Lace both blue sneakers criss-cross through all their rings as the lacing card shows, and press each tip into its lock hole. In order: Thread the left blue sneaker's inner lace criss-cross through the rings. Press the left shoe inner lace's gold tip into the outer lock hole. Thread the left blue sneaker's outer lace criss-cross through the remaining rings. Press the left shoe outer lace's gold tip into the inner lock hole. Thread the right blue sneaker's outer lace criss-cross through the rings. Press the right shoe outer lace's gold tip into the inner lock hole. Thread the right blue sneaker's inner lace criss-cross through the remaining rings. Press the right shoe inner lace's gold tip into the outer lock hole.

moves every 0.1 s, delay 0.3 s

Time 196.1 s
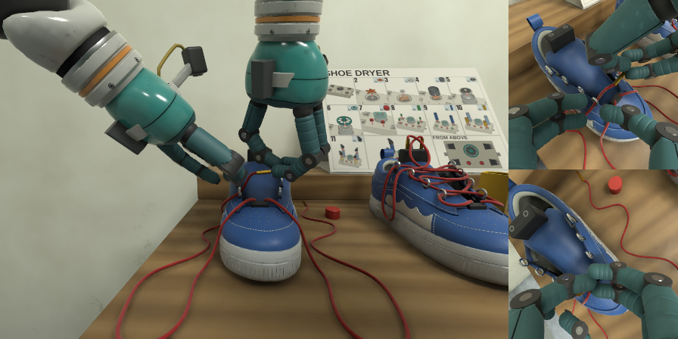C510 R509516316501593537579522443000t500494630i512503631m488505631e574427287 L492517315556565551564506423012t500515630i512486631m488486630e386488278 E500510

L519498497490502496500t500498500i500502500m500502500
L516500499493502497500t500498499i500502499m500501500
L512503501496501499500t500497498i500503499m500502499
L508504502t500499500i500501500m500501500
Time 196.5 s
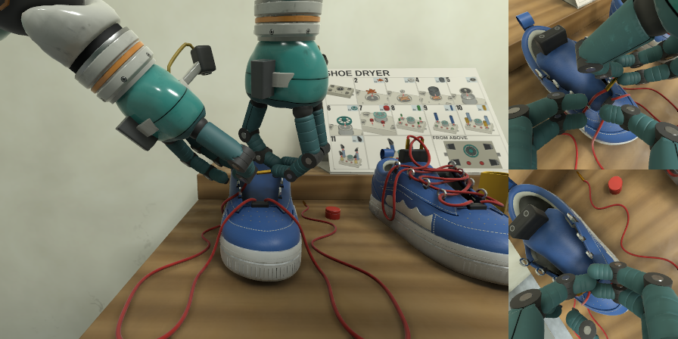C510 R509516316502593537579522443000t500494630i512503631m488505631e574427287 L496516314558567546563498422012t500515630i512486631m488486630e389488280 E500510

L505503501t500498499i500502499m500502499
Lt500501501i500499501m500500501
hold
Li500499501
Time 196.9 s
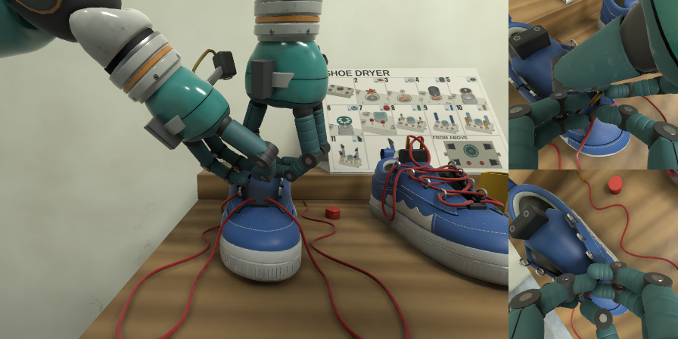C510 R509516316502593537579522443000t500494630i512503631m488505631e574427287 L502517314561569540561491421006t500512628i512489630m488488630e393490284 E500510

hold
Lt500496500i500504500m500504500
Lt500495500i500505500m500505500
Li500505500m500505500
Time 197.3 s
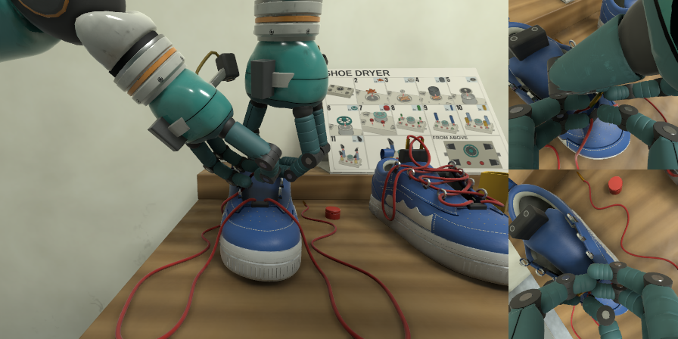C510 R509516316502593537579522443000t500494630i512503631m488505631e574427287 L502517314561569540561491422007t500513629i512488631m488488631e394490284 E500510

Lt500496501i500505500m500505500
Lt500497501i500505500m500505500
Lt500502500i500500499m500505500
Lt500500499i500502499m500501499
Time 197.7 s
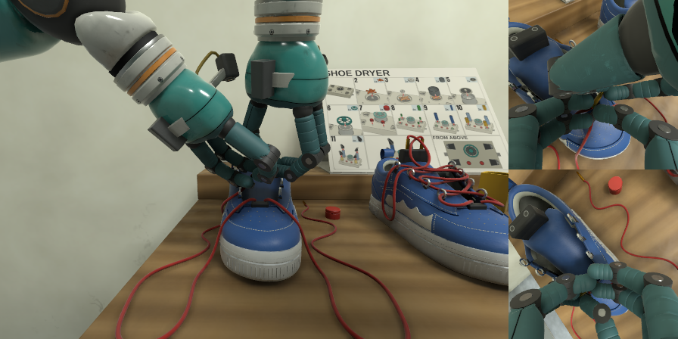C510 R509516316502593537579522443000t500494630i512503631m488505631e574427287 L502517314561569540561491422000t500508629i512492631m488493631e394490284 E500510

Lt500497498i500504498m500502499
Lt500494497i500505498m500502498
Rt500502499i500498499m500498499
Rt500501500i500499500m500499500
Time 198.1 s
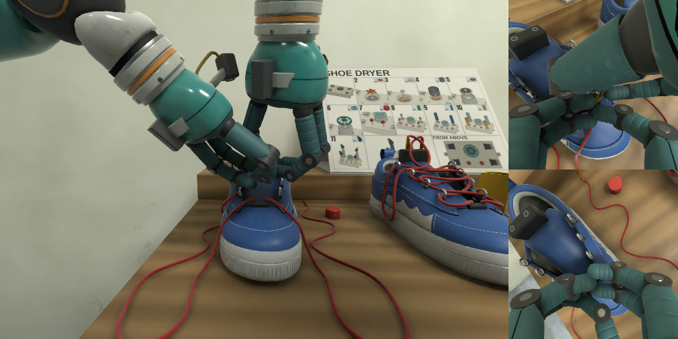C510 R509516316502593537579522443000t500494630i512503631m488505631e574427287 L502517314561569540561491422000t500508630i512494631m488497631e394490284 E500510

Rt500499500i500501500m500501500 Lt500497498i500503498m500501499
Rt500498500i500502500m500502500 Lt500498499i500503499
Rt500496500i500504500m500504500
Rt500495500i500505500m500505500
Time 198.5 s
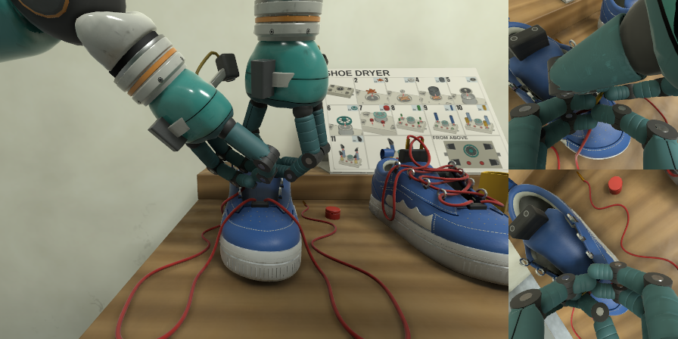C510 R509516316502593537579522443000t500494630i512503631m488505631e574427287 L502517314560569540561491422000t500507629i512494631m488497630e394490284 E500510

Rt500495500i500507500m500506500
hold
Rm500502500
hold
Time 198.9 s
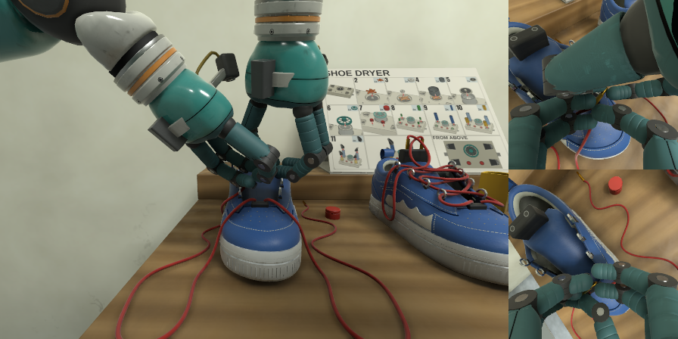C510 R509516316502593537579522443001t500490630i512507631m488509631e574427287 L502517314561569540561491422000t500507630i512494631m488497630e394490284 E500510

Rt500496500i500504500m500502500 L499500501
R504500500501501501500t500494500i500506500m500505500 L494501501500501501500
R508500501502502503500 L490501502499502503500
R510500503504504507500 L494498504497503509500
